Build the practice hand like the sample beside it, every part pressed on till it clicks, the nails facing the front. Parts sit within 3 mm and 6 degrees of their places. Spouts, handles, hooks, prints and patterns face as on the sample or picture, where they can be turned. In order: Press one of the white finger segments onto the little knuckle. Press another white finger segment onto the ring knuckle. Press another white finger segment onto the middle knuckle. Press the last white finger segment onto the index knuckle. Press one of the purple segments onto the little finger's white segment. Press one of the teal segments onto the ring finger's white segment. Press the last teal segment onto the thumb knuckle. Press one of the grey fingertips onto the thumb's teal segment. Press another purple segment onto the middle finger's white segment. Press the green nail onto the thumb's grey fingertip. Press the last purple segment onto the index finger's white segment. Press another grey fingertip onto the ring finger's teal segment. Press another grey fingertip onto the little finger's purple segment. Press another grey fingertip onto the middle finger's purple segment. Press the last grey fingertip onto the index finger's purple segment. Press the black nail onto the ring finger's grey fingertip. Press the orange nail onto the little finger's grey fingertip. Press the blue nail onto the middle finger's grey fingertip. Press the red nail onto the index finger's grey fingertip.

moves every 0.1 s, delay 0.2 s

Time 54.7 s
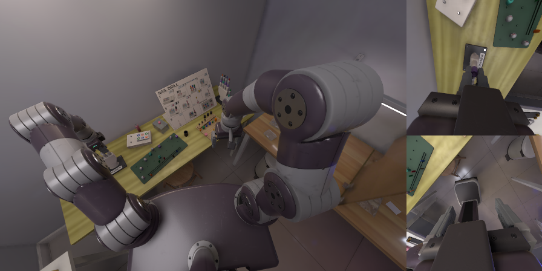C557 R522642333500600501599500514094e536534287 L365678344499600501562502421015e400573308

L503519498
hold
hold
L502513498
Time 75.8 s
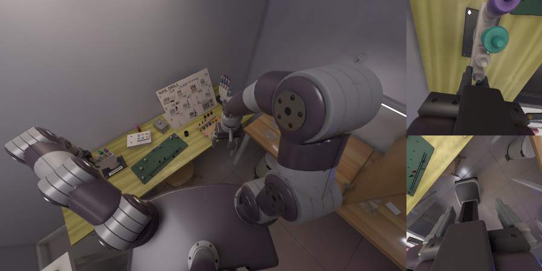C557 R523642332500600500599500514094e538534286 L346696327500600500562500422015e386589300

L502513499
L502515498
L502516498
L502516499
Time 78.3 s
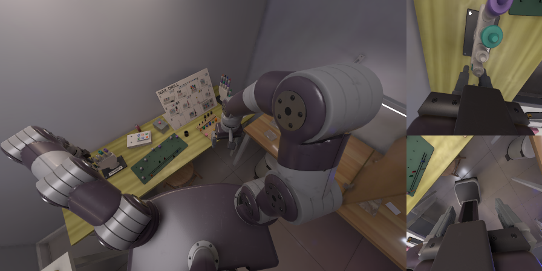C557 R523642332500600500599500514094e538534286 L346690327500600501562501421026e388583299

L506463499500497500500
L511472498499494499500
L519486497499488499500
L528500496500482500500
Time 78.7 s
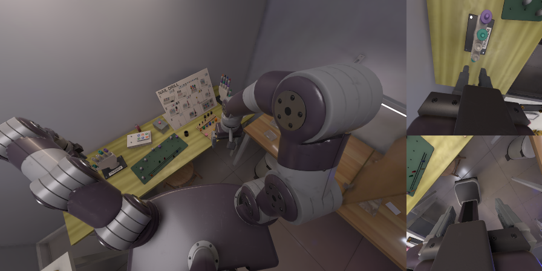C557 R523642332500600500599500514094e538534286 L348675326500600500566500425026e392572297

L539512494500475500500
L548519492500470500500
L553523491500467500500
L556525491500464499500
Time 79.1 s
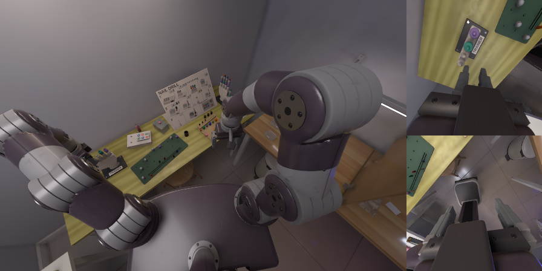C557 R523642332500600500599500514094e538534286 L364679324499600500588501452026e398567298

L557526491500463499500
L557526490500463499500
Re500501500 L556525491500464500500e515509519
L554524491500465500500
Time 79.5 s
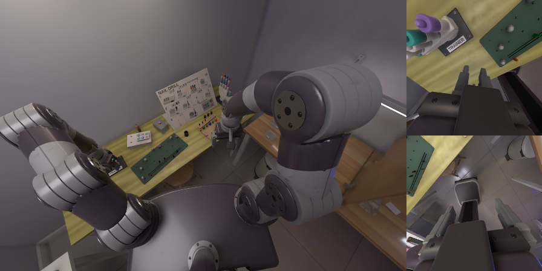C557 R523642332500600500599500514094e537534286 L387691321500600500600500504026e405568303

L546523492501469499500
Re500499500 L538522493501475500500e520519509
Re500498500 L525521495500484500500e518521501
Re500498501 L513519498500491500500e513520495
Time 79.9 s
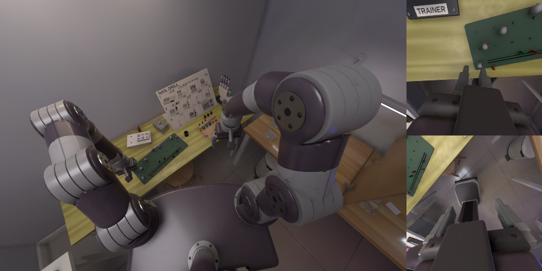C557 R523642332500600500599500514094e537534286 L407701317499600500588500548026e412575310

Re500498501 L505513500500496499500e507514495
L501506501
L500502500
hold
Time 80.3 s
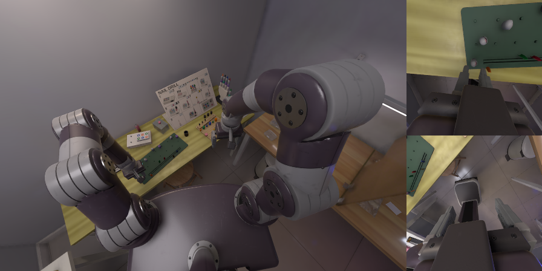C557 R523642332500600500599500514094e537533287 L411708317500600500583500555026e416581309

L500499500
hold
hold
L500501499500499501500
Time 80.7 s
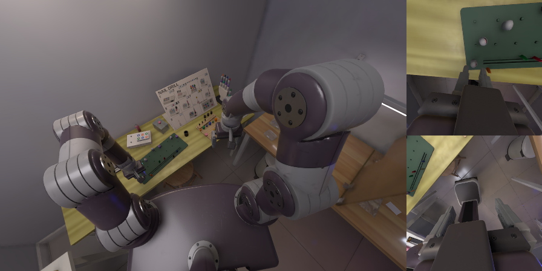C557 R523642332500600500599500514094e537533287 L411708317500600500583500555026e416581309

L500504499500498501500
L500509499500497500500
L500514500500496500500
L500516499500496500500
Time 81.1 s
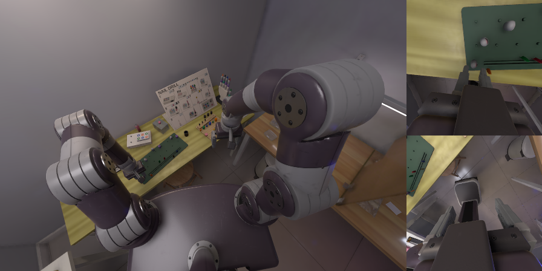C557 R523642332500600500599500514094e537533286 L411711317500600500581500558026e415584310

L500516499
L501511499501499500500
L500506500
hold
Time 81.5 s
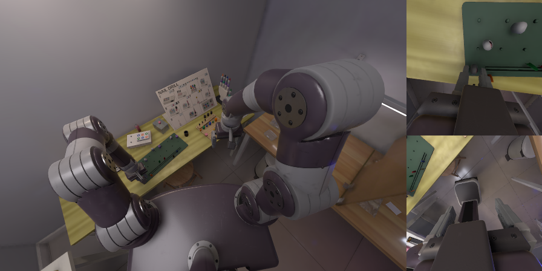C557 R523642332500600500599500514094e537533286 L411717317500600500580500561026e416590310

L501499499500500500474
L501499499
hold
hold
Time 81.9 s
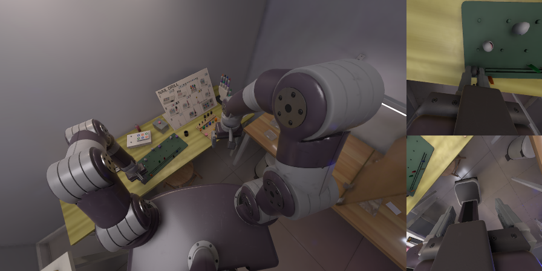C557 R523642333500600500599500514094e537533287 L411717317500600500579500561017e416591309

hold
L500496499
L500492499
L499482500500502500500
Re500500501 L495473500500504500500e494474502
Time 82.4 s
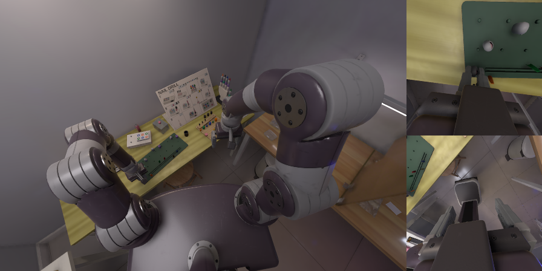C557 R523642332500600500599500514094e537533287 L411716317500600500579500561017e416590309

Re500501501 L485468501500511500500e484469506
L473466503500519500500
L462468505500527500500
L453468506500533500500
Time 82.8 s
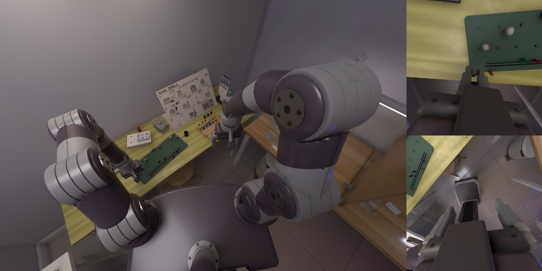C557 R523643332500600500599500514094e537534287 L404704318500600501588500547017e411578308

L446467506499537500500
L443467507499539501500
L441466508500540501500
L442466508500540501500
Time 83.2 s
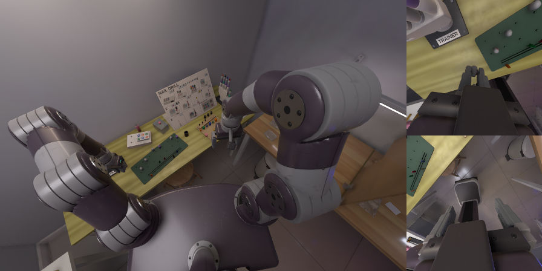C557 R523642333500600500599500514094e537534287 L379688322500600500599500488017e403570301

L445468507500538501500
L448470507500536501500
L456477506500530501500
L466486504500524501500
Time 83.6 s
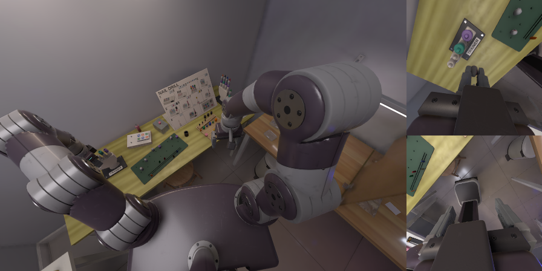C557 R523642332500600500599500514094e537534287 L358676325500600500582500442017e396569296

L477500503500517501500
L487512502500510500500
L494518500500505501500
L499519499
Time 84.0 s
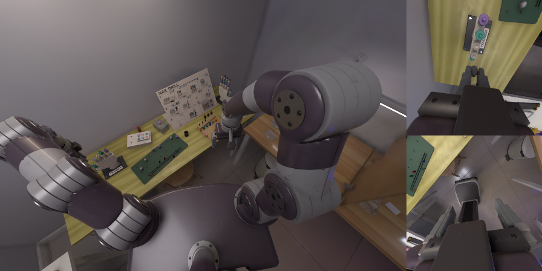C557 R523642332500600500599500514094e538534287 L347676326501600500563499423017e391575296

L501515499
L501508500501500500500
L501503499
L501500499
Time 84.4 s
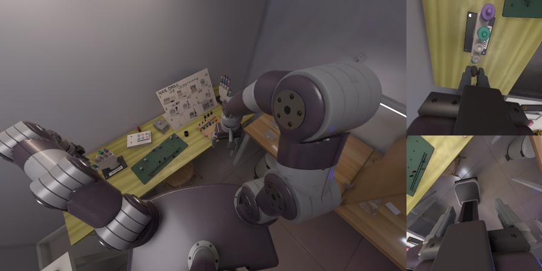C557 R523642332500600500599500514094e538534286 L346682326500600500562500421017e390579297

hold
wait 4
L502498499
hold
hold
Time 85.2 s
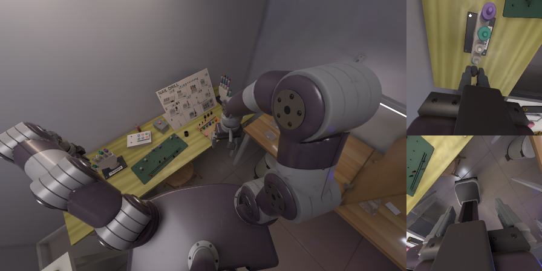C557 R523642332500600500599500514094e538534287 L346683326500600500562500421017e390579297

hold
L502502500
L503505501
L503510501
L502514500
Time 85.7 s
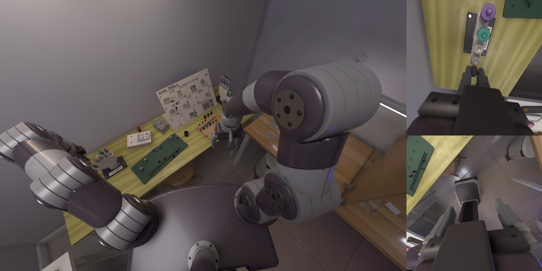C557 R523642332500600500599500514094e538534287 L347684327500600500562500421017e390580298

L502515499
L501512499
L502511499
L503514499
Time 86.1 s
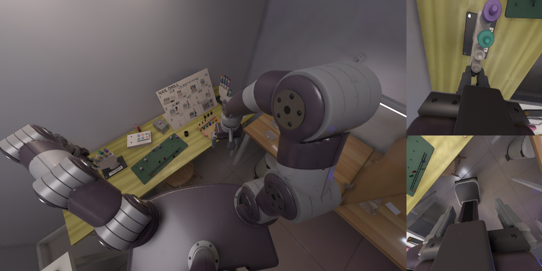C557 R523643333500600500599500514094e537534287 L347689327500600500562500421017e388584299

L503516499
L503517499
hold
hold
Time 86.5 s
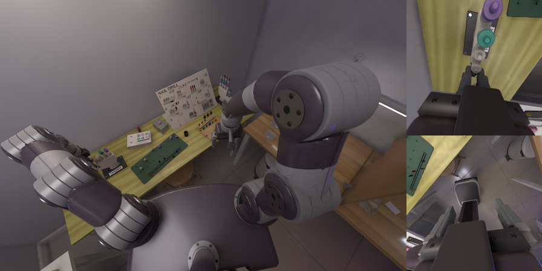C557 R522643333500600501599500514094e536534288 L345690328498600501562502422017e387585300

hold
hold
L503516499
L503517499
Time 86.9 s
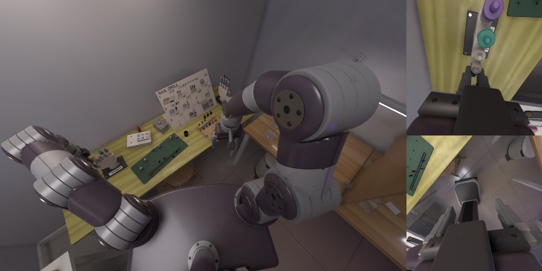C557 R522643333500600500599500514094e536534288 L345690328499600501562502422017e387585300

L504517499
L504518499
hold
hold
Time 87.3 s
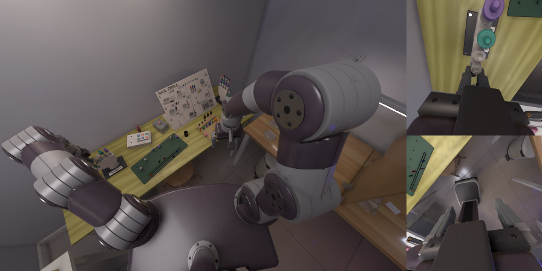C557 R522642333500600501599500514094e536534288 L345691328498600501562502422017e387586300

L503512499
L503506499
L503502500
L503499500499500499510
L503498500
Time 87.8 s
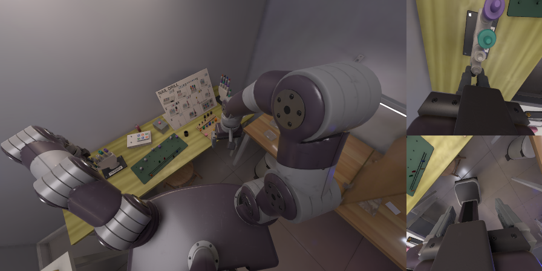C557 R523642333500600500599500514094e537534287 L346690327499600500562501422017e388585299

hold
L501497499
hold
hold
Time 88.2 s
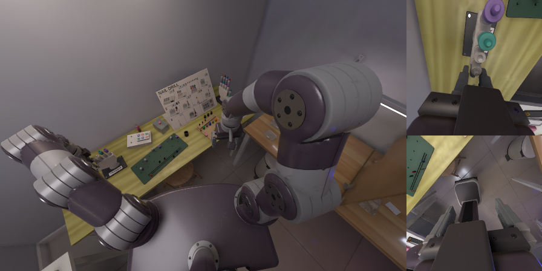C557 R523642332500600500599500514094e537534286 L347690327500600500562500421027e388585299

L501498499
L501495499
L502491499
L502483499
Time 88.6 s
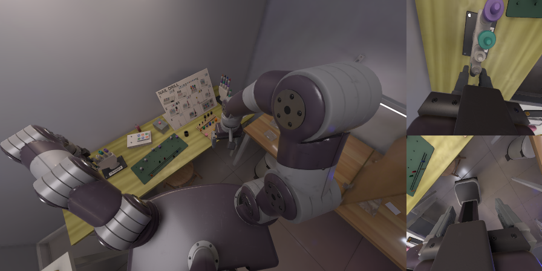C557 R523642332500600500599500514094e538534286 L347690327500600500562500422027e389584299

L501473500
L501462500
L503457500500499500500
L508462503500497500500
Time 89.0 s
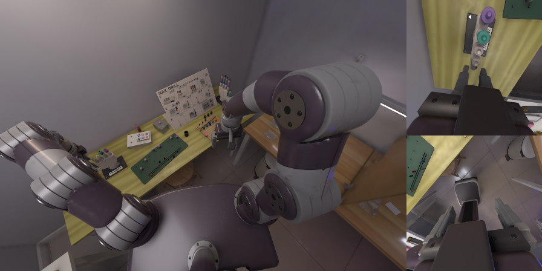C557 R523642332500600500599500514094e538534286 L347676327499600500562501422027e391576297

L513471507500494500500
L523483513500490499500
L533494518500486499500
L543503524500481500500
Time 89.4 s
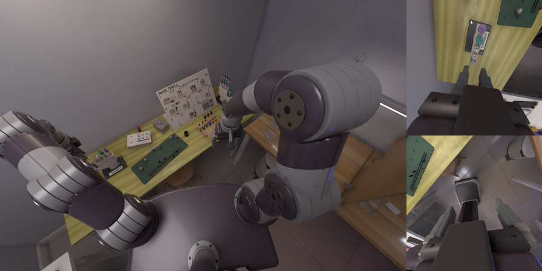C557 R523642333500600500599500514094e537534287 L354666332500600500571500429027e397567297

L551506529500478500500
L555507531500476500500
L557508531500475499500
L556508532500476499500
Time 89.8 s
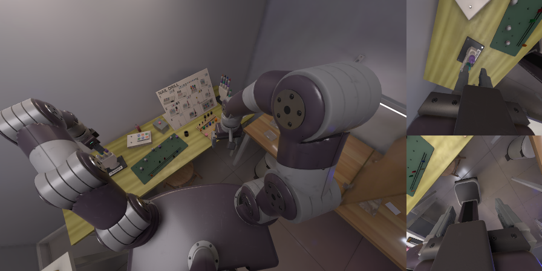C557 R523642332500600500599500514094e537534286 L376669344499600500590501457027e407565304

L556509532501476499500
L557509532501475500500
L556509532501475500500
L556508532501475499500
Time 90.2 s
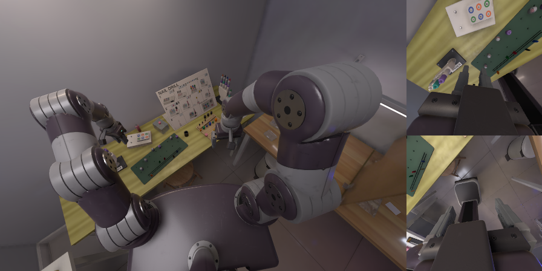C557 R523642332500600500599500514094e537534286 L397673357499600500599501488027e420566313

L556509533501475499500
L556509533500475499500
L556509532501476499500
L556508532501476500500
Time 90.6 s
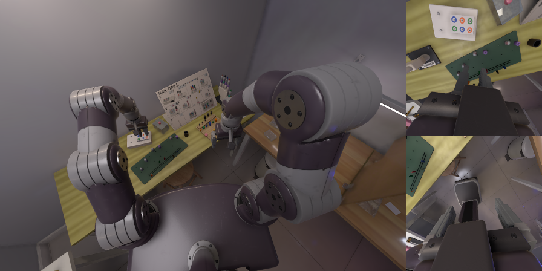C557 R523642332500600500599500514094e537534286 L420677371499600499597501525027e433572322

L554509532501476500500
L548510528501478499500
L541513524501482499500
L530518518501487499500
